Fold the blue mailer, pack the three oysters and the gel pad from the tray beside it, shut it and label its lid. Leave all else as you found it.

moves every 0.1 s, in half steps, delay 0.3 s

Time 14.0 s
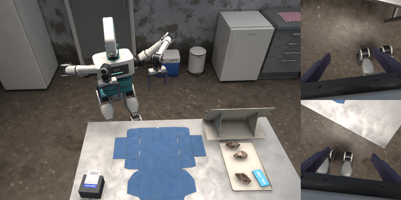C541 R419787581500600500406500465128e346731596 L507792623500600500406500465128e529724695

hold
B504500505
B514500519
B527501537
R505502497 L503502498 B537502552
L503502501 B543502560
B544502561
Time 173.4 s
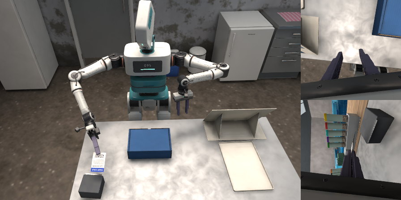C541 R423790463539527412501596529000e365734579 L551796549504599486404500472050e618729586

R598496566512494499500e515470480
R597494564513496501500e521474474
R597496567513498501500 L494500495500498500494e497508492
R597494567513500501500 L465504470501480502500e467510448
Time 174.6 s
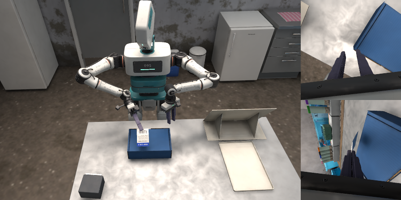C541 R484788506541548422499585552000e392717555 L526797527506600495430501429026e591732558

R499552523 L417504428500450507500e405500468
R501532519 L419504427500450507500e403496474
R500524514 L418506426499452506500
R500518510 L419506427499454506500
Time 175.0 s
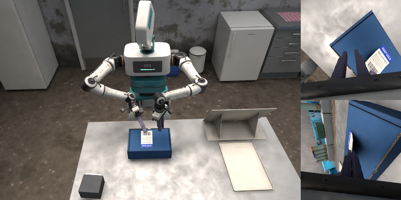C541 R486804512541548423500585553000e397730551 L507798512504600499461501408022e570733549

R499510506 L425504433499456506500
R501504504 L451502456498470504500
L482500481
L500500493496498501500
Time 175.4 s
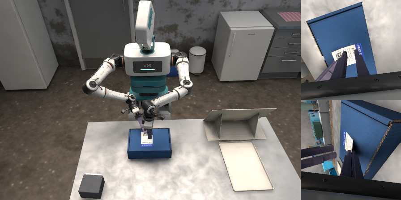C541 R486808514541548423499585552000e397734551 L490799497501600502495502400022e545733546

hold
R501500502502500499500
hold
hold
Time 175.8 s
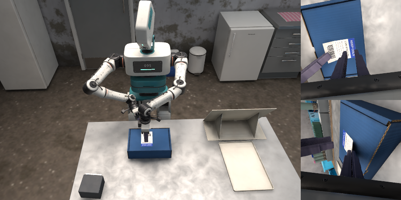C541 R486808514541548423499585553000e398734551 L487799494500600500501500400022e541733547

R500500500500500500500 L500516500
L501534502
L499544503
L499546503
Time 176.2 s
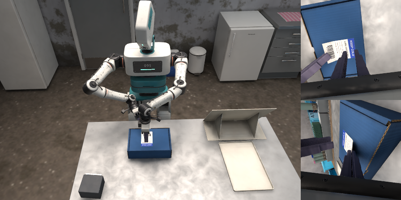C541 R486808514541548423500585553000e398734551 L487801494500600500501500400022e541734547

L498542501
R500500500500500500513 L500538500
L500524500
hold
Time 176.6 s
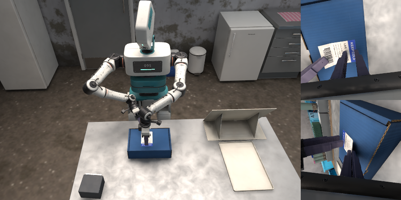C541 R486808514541548423500585553000e398734551 L487810495500600500501500400022e541739547

hold
hold
hold
R500500500e502496499
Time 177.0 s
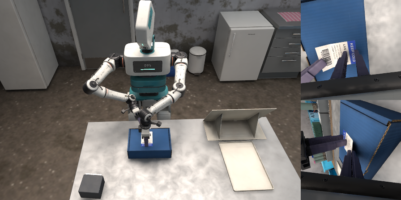C541 R486808514541548423500585553013e398734551 L487812495500600499501499400022e541740547

R494494509e500490500
R489488520
R482482527 L501500502
R479478534 L502482503e506486498
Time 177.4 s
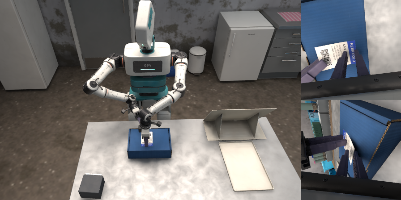C541 R486807516541548423500585553013e398733551 L487812495500600499501499400022e541740547

R480474538 L500478529e528484495
R481474540 L499488559
R486484526 L502512552
L502530521
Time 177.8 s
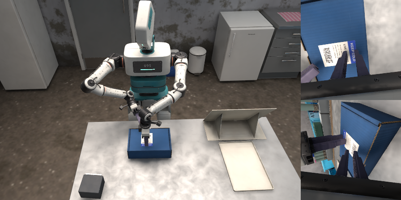C541 R482803523541548423500585553013e394731553 L487809497500600500501500400022e544738547

L499528503
hold
L498498501
L499480503
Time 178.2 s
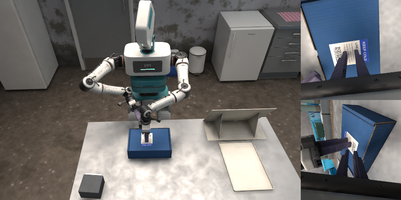C541 R480800526541548423500585553013e392730554 L488812504500600499501499400022e549740547

L499476530
L500488560
L501512550
L501532519e506510501
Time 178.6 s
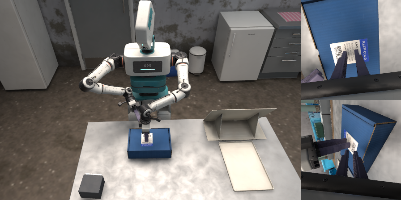C541 R480801526541548423500585553013e392730554 L487809506500600500500500400022e551739547

L499528503
hold
L500510500
hold
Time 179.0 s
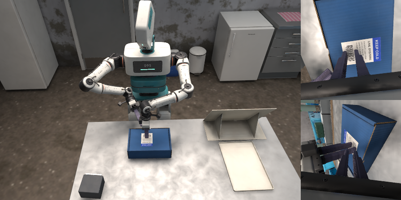C541 R480800526541548423500585553013e392730554 L487812513500600499501499400022e554741547

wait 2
R481486501520518501515 L502482499
R463472503538536503531 L509454499501500502515
R458466509546540503500 L536442500
R456466513547540504540 L569450501500500500532
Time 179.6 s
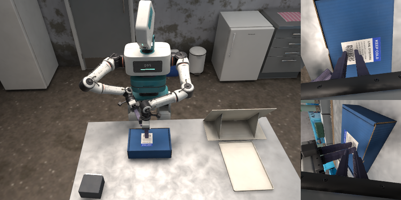C541 R478800526537553424503582558013e392728554 L488811513500600500501500400022e554740547

R456466513547542504521 L589458500
R457468515547542504518 L597460499502500499540e582474517
R458466517547542504500 L599462500502500499522
R459464518547542504515 L600462502502500499522
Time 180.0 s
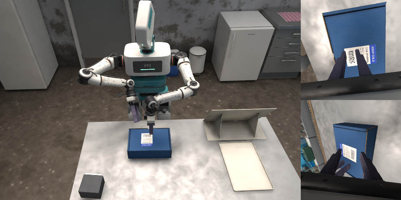C541 R469792528514577438522558578059e391713556 L500800513499600499501499400050e567736548

R460464520548542503500 L602462500
R465464519546540503500 L594464499
R479478515528524502500 L556480500
L518494502
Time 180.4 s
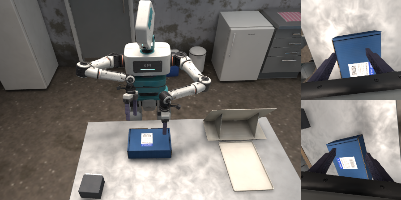C541 R460783532497595468547530583089e389705560 L523791513500600500501500400090e585731555

L500500500
hold
hold
R500500500
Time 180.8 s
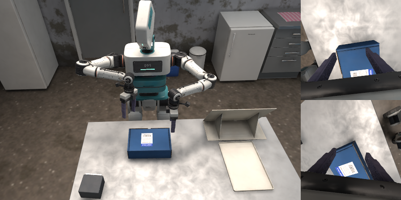C541 R457780533493598480555520581089e389704560 L530788513500600500501500400090e590730557

hold
hold
hold
hold
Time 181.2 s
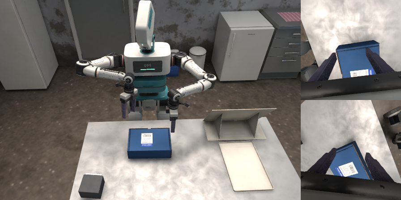C541 R457781533493598480555521581089e389704560 L530788513500600500501500400090e590730557

hold
hold
hold
hold
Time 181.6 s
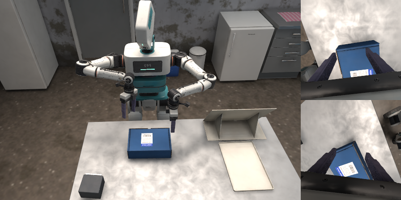C541 R457781533493598480555521581089e389704560 L530788513500600500501500400090e590730557

done
